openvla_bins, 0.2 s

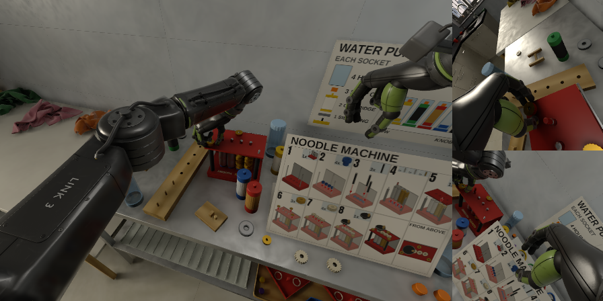R 266 -52 380, 0 73 69, -16 -68 72, 34, tips 15 22 125, 24 72 126, 7 71 125, -10 40 66, -22 39 59. L -50 -29 637, 1 73 68, 100 4 -6, 26, tips 15 -26 124, 24 -67 125, 6 -68 125, -10 -40 66, -21 -39 60. Base. Head 1 43. Camera 1404, 0 -73 -69

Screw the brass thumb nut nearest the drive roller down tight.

128 128 128 128 128 128 91 128 128 128 128 128 128 128 128 128 128 128 128 128 128 128 128 127 128 130 133 133 47 128 127 128 128 129 128 128 128 128 128 128 128 128 128 128 128 128 128 128 128
